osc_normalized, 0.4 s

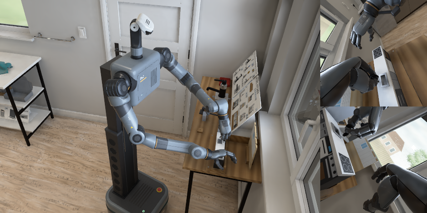R 662 26 992, 64 10 -76, 48 72 49, 63, tips 17 7 124, 27 86 125, 6 86 125, -16 86 121. L 557 215 1004, 2 26 -97, -65 74 18, 0, tips 19 -48 121, 24 -56 123, 6 -48 123, -14 -44 56. Base. Camera 885 -1121 2240, -41 68 -61, 85 53 2

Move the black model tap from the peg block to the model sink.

[0.000, 0.000, 0.000, 0.000, 0.000, 0.000, -0.31, 0.000, 0.000, 0.000, 0.000, 0.000, 0.000, 0.000, 0.000, 0.000, 0.000, 0.000, 0.000, 0.007, 0.001, -0.018, -0.041, 0.034, 0.001, 1.00, 0.000, 0.000, 0.000, 0.000, 0.000, 0.000, 0.000, 0.000, 0.000, 0.000, 0.000, 0.000, 0.000, 0.000, 0.000]
